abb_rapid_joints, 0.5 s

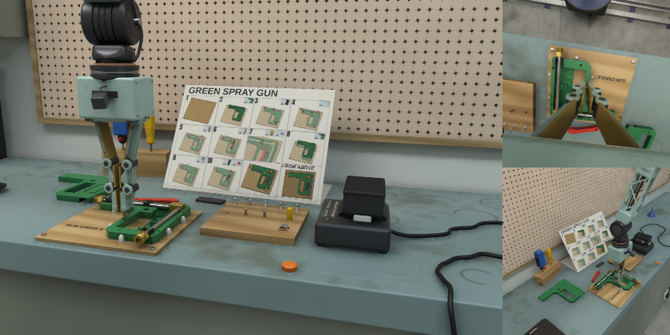R joints -7 43 116 0 21 6, 713 79 67, 0 0 -100, 0 100 0, 4. Torso joints 164. Camera -65 -395 349, 94 25 -24, 26 -97 1
MoveAbsJ [-6.6,43.3,115.8,-0.1,21.0,6.4], vmax, fine, tool0;
g_MoveTo 4.5;
Set_torso [163.6];

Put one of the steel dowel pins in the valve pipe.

MoveAbsJ [-6.6,44.0,115.9,-0.1,20.2,6.4], vmax, fine, tool0;
g_MoveTo 0.0;
